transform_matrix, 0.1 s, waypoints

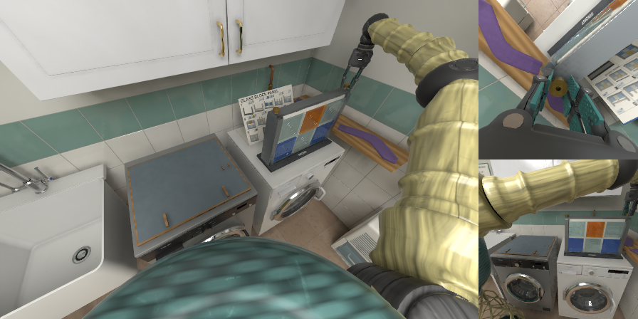R 900 -698 1230, 0 0 -100, 58 81 0, 29. Base. Head -8 48. Camera 129 -12 1589, 66 -9 -75, -14 -99 0
matrix: -0.814 0.581 -0.001 0.900 0.581 0.814 0.001 -0.698 0.001 0.000 -1.000 1.230; gripper: 0.029
base: 0.000 0.000 0.000
head: -0.141 0.841

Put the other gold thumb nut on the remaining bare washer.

matrix: -0.810 0.586 -0.003 0.899 0.586 0.810 0.004 -0.698 0.005 0.002 -1.000 1.227; gripper: 0.020
head: -0.141 0.840
